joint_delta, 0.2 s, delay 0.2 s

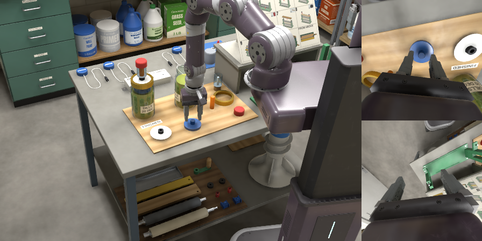R joints 17 20 7 113 0 40 -17, 403 -292 1143, 0 0 -100, 0 100 0, 94. L joints 29 66 22 95 0 -2 -28, 349 347 816, 0 0 -100, 0 100 0, 42. Torso joints 851. Base. Camera -970 608 1879, 77 -12 -63, -15 -99 2

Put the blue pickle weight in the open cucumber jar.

L500535501470504493496500 B500500500
